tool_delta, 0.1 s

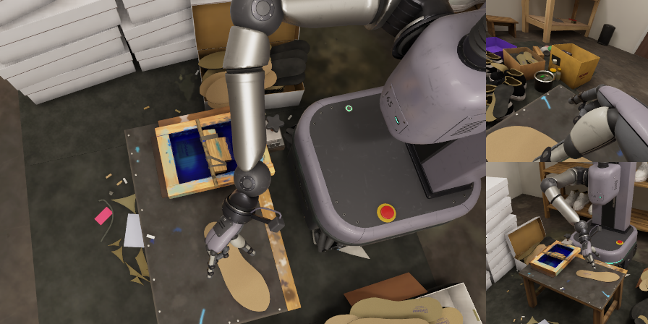R 7 878 76, 25 82 -51, -89 -2 -46, 61, tips 13 -11 103, 13 89 104, 5 37 62, -9 34 56. Camera 1259, 3 95 32, 100 -4 0

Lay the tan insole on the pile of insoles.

R468489526507498493499t500500500i501500500m500500500r500500500
